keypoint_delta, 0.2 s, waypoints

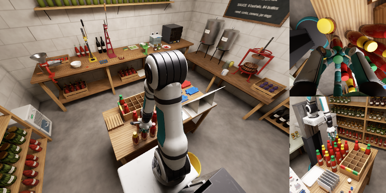R -3 796 413, -7 100 7, 70 0 72, 21, tips 0 -19 146, 18 -6 146, 11 15 146, -10 15 146, -18 -6 146. Base. Camera 1010, 0 72 70, 100 0 0

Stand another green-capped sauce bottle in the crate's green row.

R496372505513501512492501490t500524484i467510474m481474476r520471474l534511474
